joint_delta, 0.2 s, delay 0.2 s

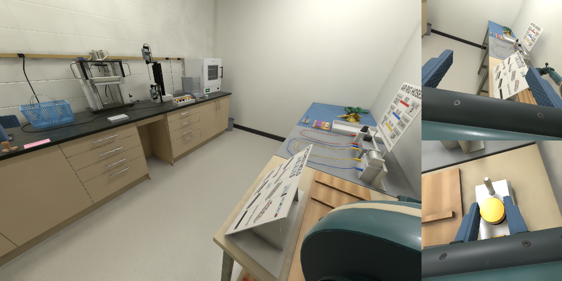R joints -45 47 67 57 -118 37 -3, 71 -891 61, 30 -68 -67, -92 -40 -1, 35. L joints 46 30 5 122 -83 79 -1, 412 139 486, 34 -94 -7, -93 -35 13, 110. Torso joints 462. Base. Camera 110 -42 567, 78 -40 -49, -46 -89 0

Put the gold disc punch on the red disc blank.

R510498489490502488493494 B500500500
